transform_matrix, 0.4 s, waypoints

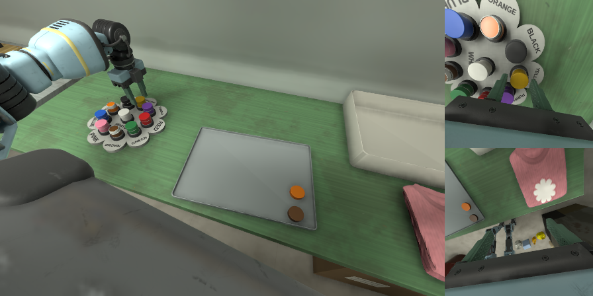R 394 -303 1083, 0 0 -100, 0 -100 0, 110. L 557 552 908, 0 0 -100, 100 0 0, 47. Base. Head 25 52. Camera 178 32 1315, 56 26 -78, 42 -91 0
right matrix: 1.000 0.000 0.000 0.394 0.000 -1.000 0.000 -0.303 0.000 0.000 -1.000 1.083; gripper: 0.110
left matrix: -0.004 1.000 -0.002 0.557 1.000 0.004 0.005 0.552 0.005 -0.002 -1.000 0.908; gripper: 0.047
base: 0.000 0.000 0.000
head: 0.435 0.902

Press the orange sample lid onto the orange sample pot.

left matrix: -0.004 1.000 -0.001 0.549 1.000 0.004 0.005 0.506 0.005 -0.001 -1.000 0.929
